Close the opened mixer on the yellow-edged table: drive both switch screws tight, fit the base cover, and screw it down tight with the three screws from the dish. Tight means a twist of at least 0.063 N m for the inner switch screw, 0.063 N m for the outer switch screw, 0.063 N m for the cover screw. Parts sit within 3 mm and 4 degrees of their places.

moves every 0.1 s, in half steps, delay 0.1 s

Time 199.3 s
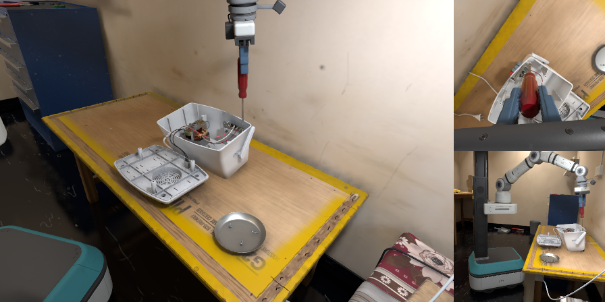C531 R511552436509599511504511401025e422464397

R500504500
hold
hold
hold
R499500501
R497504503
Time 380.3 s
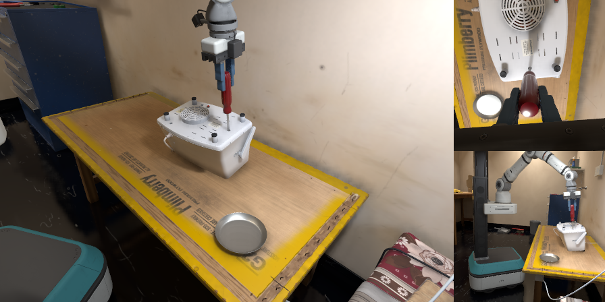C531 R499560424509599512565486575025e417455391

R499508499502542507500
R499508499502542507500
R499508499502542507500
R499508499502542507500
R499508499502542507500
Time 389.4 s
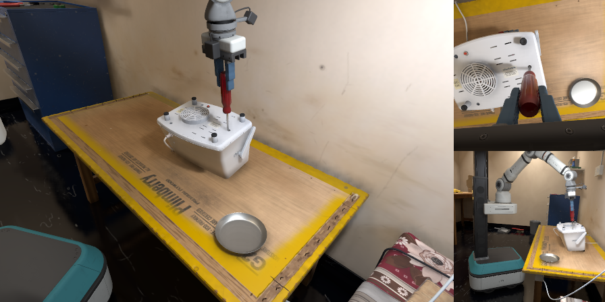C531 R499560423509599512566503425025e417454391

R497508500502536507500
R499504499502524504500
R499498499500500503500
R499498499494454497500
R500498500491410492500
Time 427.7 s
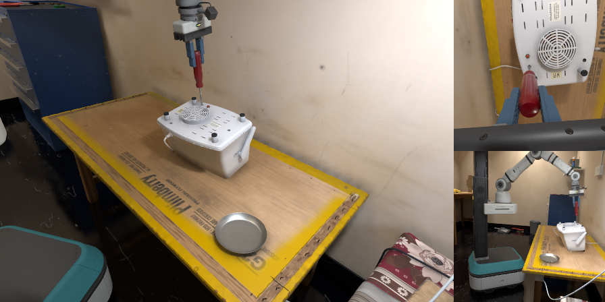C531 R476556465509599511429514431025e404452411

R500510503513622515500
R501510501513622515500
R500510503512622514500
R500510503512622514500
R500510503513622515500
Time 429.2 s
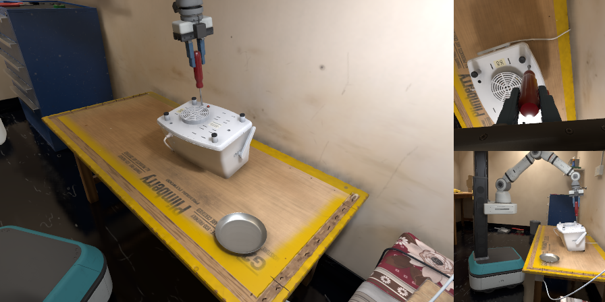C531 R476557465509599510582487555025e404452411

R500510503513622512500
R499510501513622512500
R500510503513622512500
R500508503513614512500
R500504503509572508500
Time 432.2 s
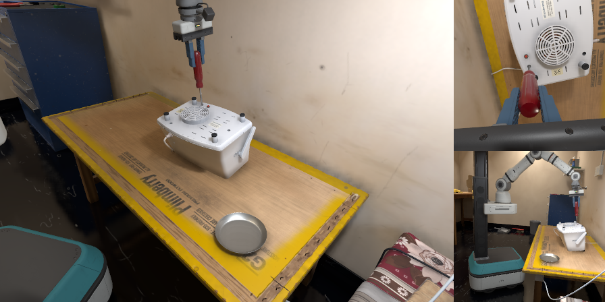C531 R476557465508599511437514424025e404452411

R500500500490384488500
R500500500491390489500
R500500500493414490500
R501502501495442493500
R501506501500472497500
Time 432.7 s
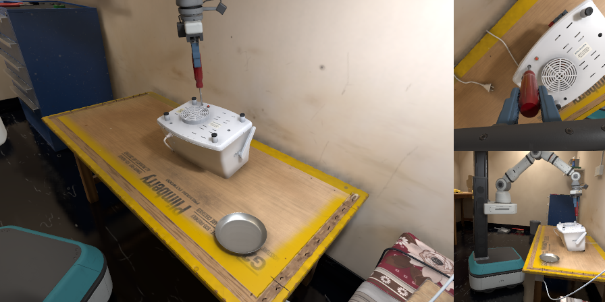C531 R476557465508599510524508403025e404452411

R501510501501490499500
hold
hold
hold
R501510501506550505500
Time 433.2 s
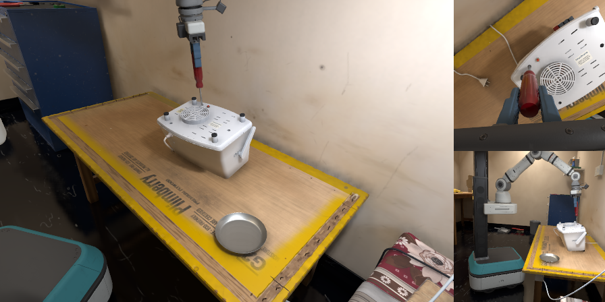C531 R476557465508599510532507405025e405452411

R500510503510598510500
R500510503512620514500
R500510503512622514500
R500510503512622514500
R500510503512622514500
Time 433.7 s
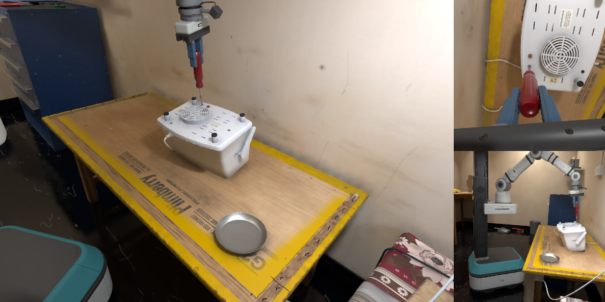C531 R476557465509599511446513417025e405452411

R500510503512622514500
R501510501513622515500
R500510503515622514500
R500510503512622514500
R500510503512622514500
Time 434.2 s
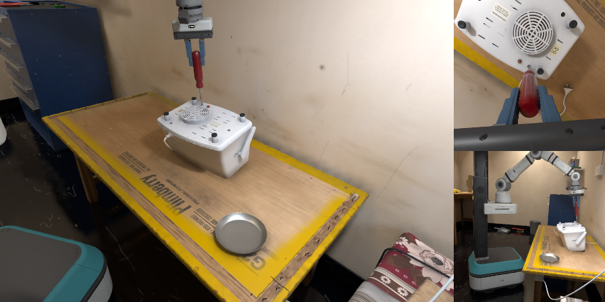C531 R476557465509599511401508512025e405452411

R501510501513622515500
R500510500515622514500
R499510501513622515500
R500510503513620515500
R500510503513620515500
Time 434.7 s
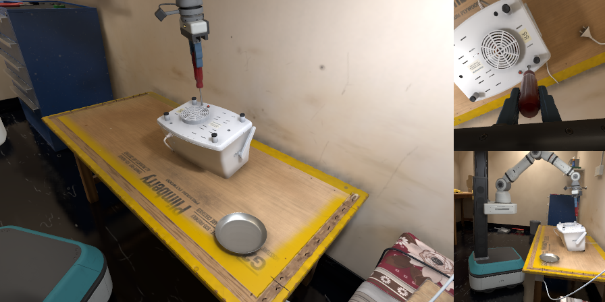C531 R476557465510599510465493594025e404452411

R499510501515622514500
R499510501515622514500
R500510503515622514500
R500510503515622514500
R500510503515622514500
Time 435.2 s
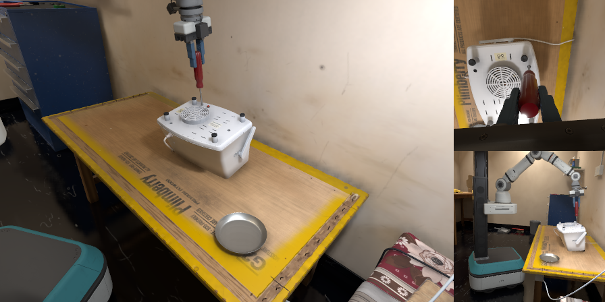C531 R476557465509599510568486572025e404452411

R500510503515622514500
R500510503515622514500
R499510501513622512500
R499510501513622512500
R499508501513614512500
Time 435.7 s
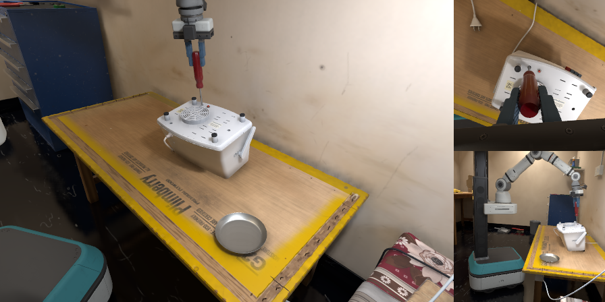C531 R476557465509599510596494471025e405452411

R500504500509574508500
R500500500503522503500
R500500500497460497500
R500500500493412490500
R501500501491390489500
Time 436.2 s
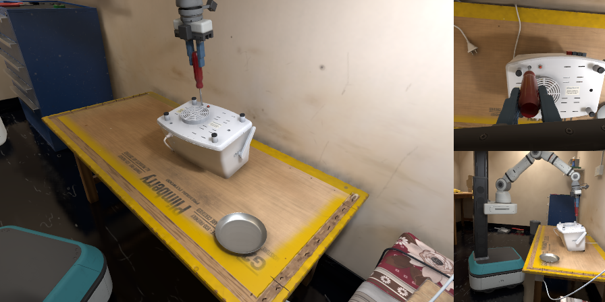C531 R476557465509599510588497452025e404452411

R501500501490384488500
R501500501490384488500
R500500500491384486500
R501500501491384486500
R501500501491384486500
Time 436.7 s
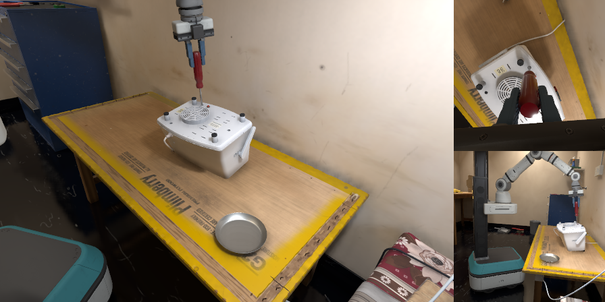C531 R476557465509599511583487554025e404452411

R500500503490384488500
R500500503491384486500
R500500503491384486500
R500500503492384488500
R500500503492384488500
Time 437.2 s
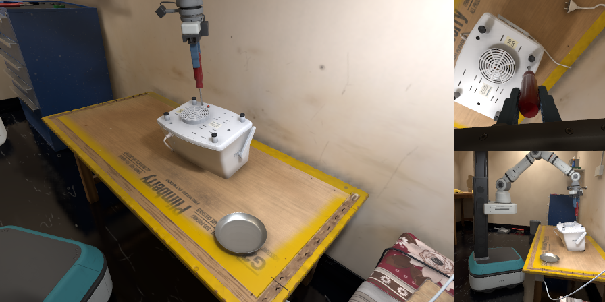C531 R476557465509599510492490599025e404452411

R500500503492384488500
R500500503492384488500
R500500503492384488500
R499500501492384488500
R499500501492384488500
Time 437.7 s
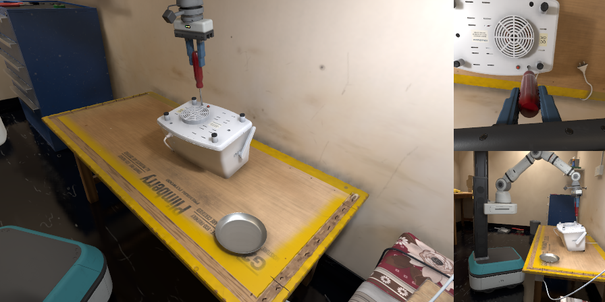C531 R476557465508599510409504541025e405452411

R499500501492384488500
R499500501491384489500
R499500501491384489500
R500500500491384489500
R500500500491384489500
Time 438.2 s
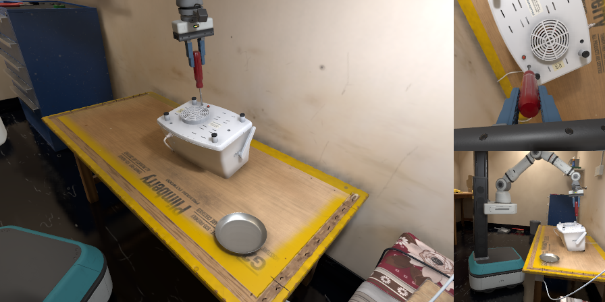C531 R476557465508599510421513440025e404452411

R500500500492384488500
R499500499491382486500
R500500500492388488500
R501500501493414490500
R501502501495444493500
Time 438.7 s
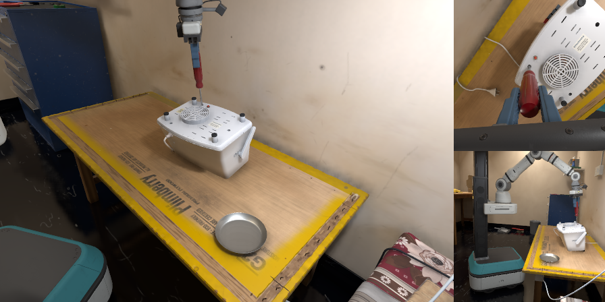C531 R476557465508599510513509401025e404452411

R501506501498472496500
R501510501501490499500
hold
hold
R501510501506550505500
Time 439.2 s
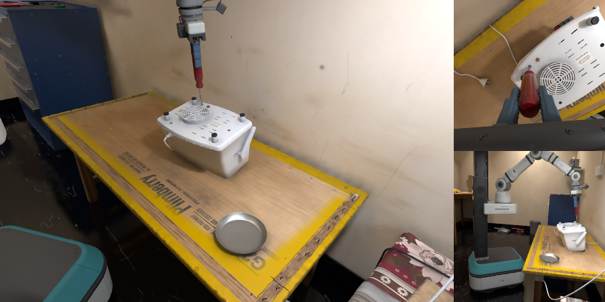C531 R476557465508599510531507405025e405452411

R500510503510598510500
R499510501512618511500
R499510501513620512500
R501510501512622514500
R501510501513622515500
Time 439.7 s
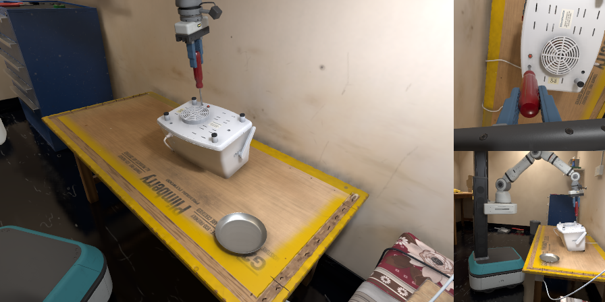C531 R476557465509599511447514417025e404452411

R500510503512622514500
R500510503512622514500
R500510503513622515500
R500510503513622515500
R501510501513622515500
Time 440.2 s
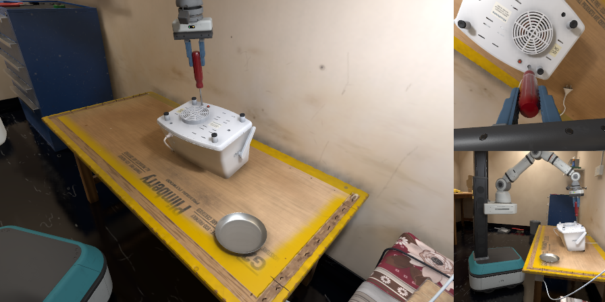C531 R476557465509599511401508511025e405452411

R500510503513622515500
R499510501513622515500
R499510501513622515500
R499510501513622515500
R499510501513622515500
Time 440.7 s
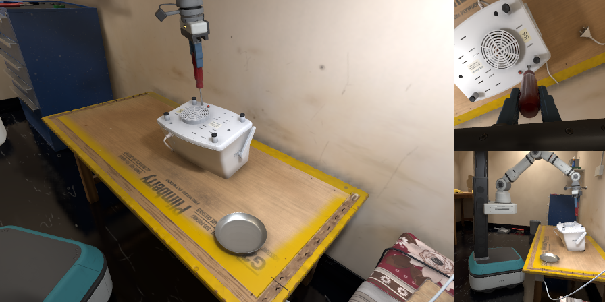C531 R476557465509599510465493594025e405452411

R499510501515622514500
R500510503515622514500
R500510503515622514500
R500510503515622514500
R499510501515622514500
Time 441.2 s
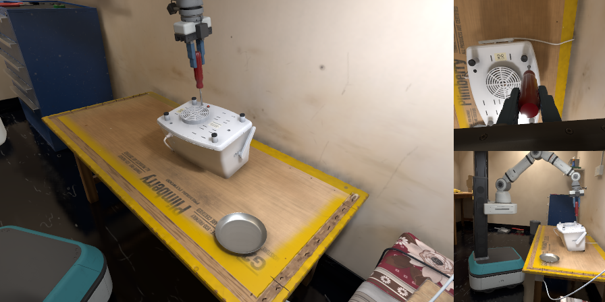C531 R476557465510599510568486572025e405452411

R500510503515622514500
R500510503515622514500
R500510503513622512500
R499510501513622512500
R499510501513614512500
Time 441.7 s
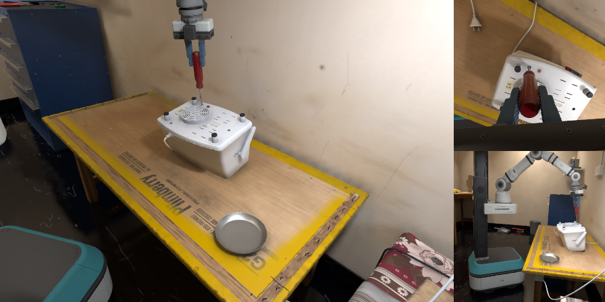C531 R476557465509599510595494471025e405453411

R500504500509572508500
R500500500503520503500
R500500500498460496500
R500500500493414490500
R501500501491390489500
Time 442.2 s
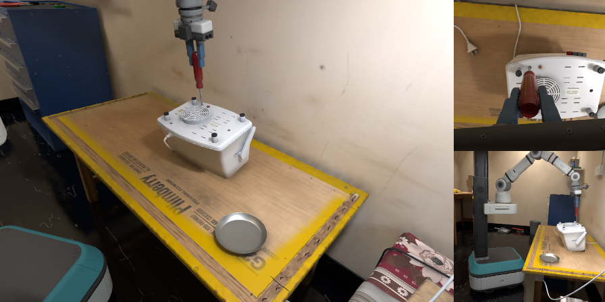C531 R476557465509599511588497452025e404452411

R501500501490384488500
R500500500490384488500
R500500500491384486500
R501500501491384486500
R501500501490384488500
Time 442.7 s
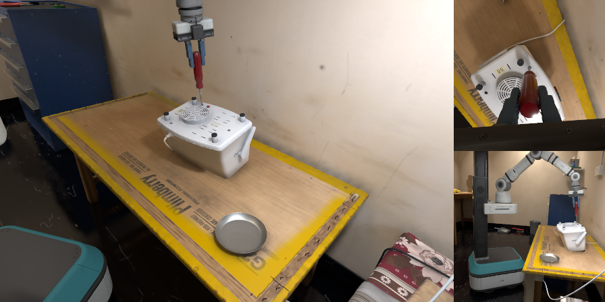C531 R476557465509599511584487553025e405452411

R500500503490384488500
R500500503491384486500
R500500503492384488500
R500500503492384488500
R500500503492384488500
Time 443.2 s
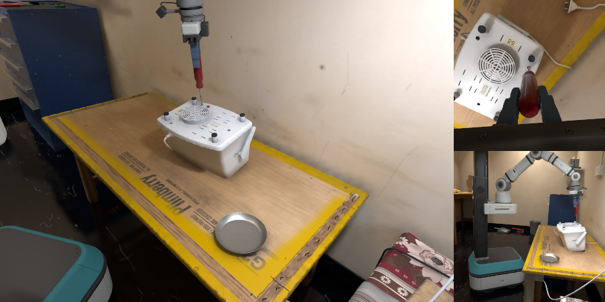C531 R476557465508599510492490599025e405452411

R500500503492384488500
R500500503492384488500
R499500501492384488500
R499500501492384488500
R499500501492384488500
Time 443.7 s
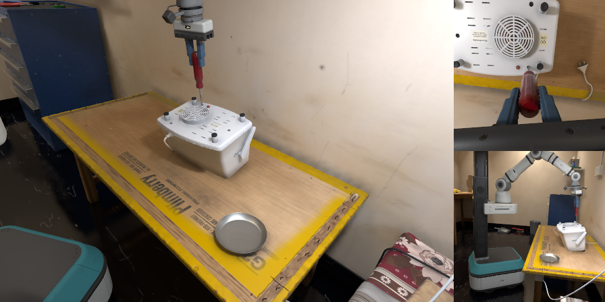C531 R476557465509599510409504541025e405452411

R499500501492384488500
R499500501491384489500
R499500501491382489500
R499502501491382489500
R500502500491384489500
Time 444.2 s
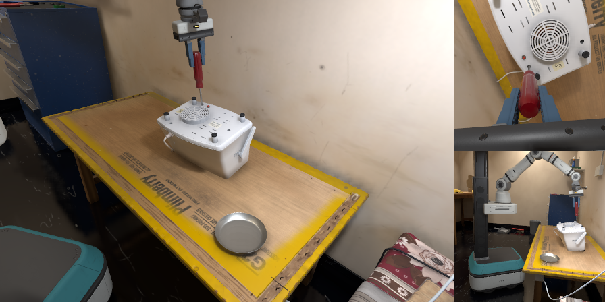C531 R476557465508599510422513439025e405452411

R500502500491384489500
R500502500492384488500
R500500500492388488500
R500500500493414490500
R501502501497444494500
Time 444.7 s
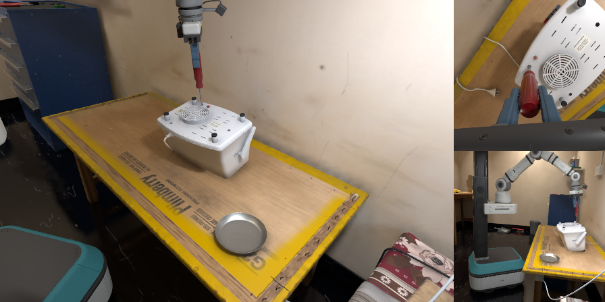C531 R476557465508599510513509401025e404452411

R501506501500472497500
R501510501
hold
hold
R500510503506548505500
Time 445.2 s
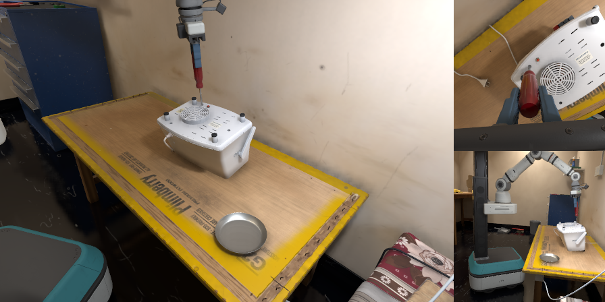C531 R476557465508599510531507405025e405452411

R502510504510598510500
R502510504512618514500
R500510503512620514500
R500510503513622512500
R500510503513622512500
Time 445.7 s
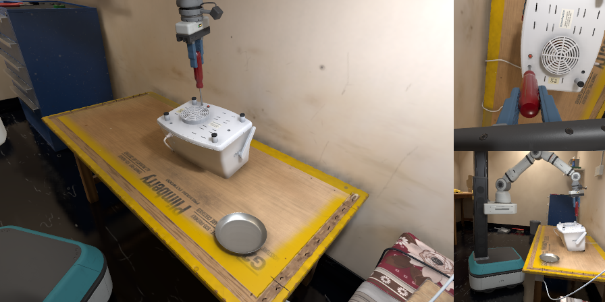C531 R476557465509599510446513417025e405453411

R500510503513622515500
R500510503513622515500
R500510503512622514500
R500510503512622514500
R501510501513622515500
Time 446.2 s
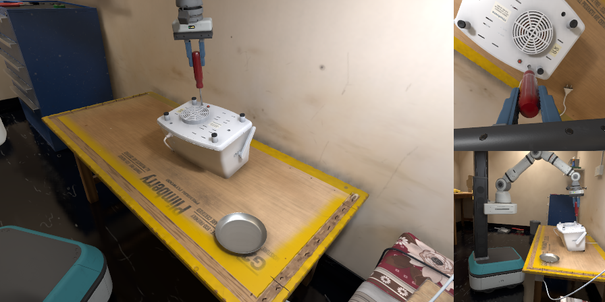C531 R476557465509599510401508512025e405452411

R501510501513622515500
R500510503513622515500
R499510501515622514500
R499510501515622514500
R500510503515620514500
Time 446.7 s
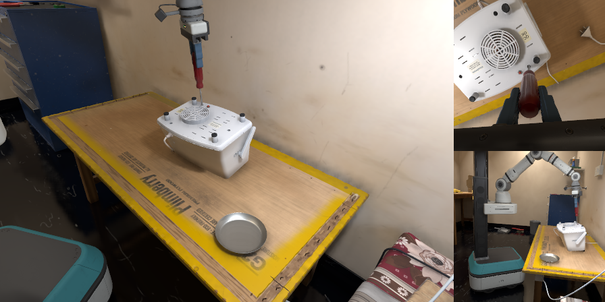C531 R476557465510599510466494594025e405452411

R500510503513620515500
R500510503515622514500
R499510501516622515500
R499510501516622515500
R500510503515622514500
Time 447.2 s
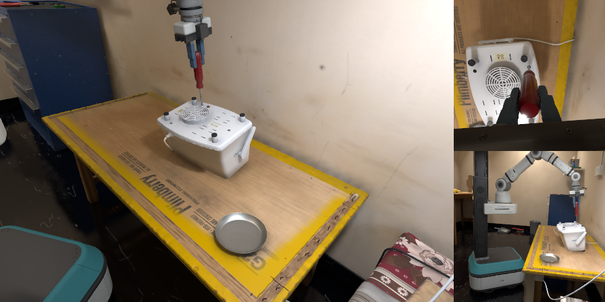C531 R476557465509599510568486572026e405453412

R500510503513622512500
R500510503513622512500
R499510501515622514500
R499510501515622514500
R499510501513614512500
